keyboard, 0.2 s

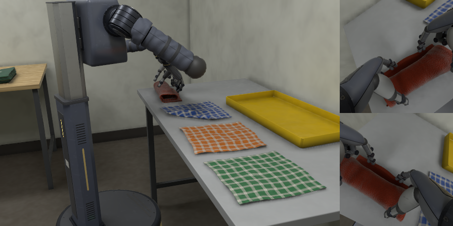R -22 464 1806, -39 91 14, 90 34 27, 90, tips 15 -6 125, 24 99 125, 7 99 125, -10 40 66, -21 39 59. L -47 464 1934, -29 92 -28, -94 -32 -8, 91, tips 15 6 125, 24 -100 126, 6 -99 126, -10 -41 66, -21 -39 60. Base. Camera 530, -1 32 95, 100 4 0

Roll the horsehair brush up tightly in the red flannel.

R> a7 r4 s2 i2 l13 z3 L> a6 r4 s2 i2 l12 z2
